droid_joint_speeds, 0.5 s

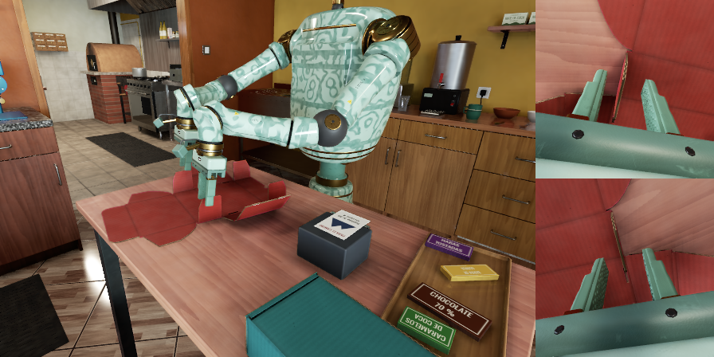R joints 62 17 -68 72 85 -103 -101, 548 -106 90, 12 1 -99, 4 -100 0, 40. L joints 49 9 -41 67 65 -113 72, 562 129 71, 14 2 -99, 4 -100 -1, 41. Torso joints 386. Base. Camera 788 832 414, -47 -80 -37, -86 50 2

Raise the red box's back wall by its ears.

[-0.05, -0.09, -0.02, -0.19, -0.13, 0.17, -0.14, 0.63, 0.00, -0.04, -0.04, -0.21, -0.13, 0.25, -0.16, 1.00, 0.000, 0.000, 0.000, 0.000]
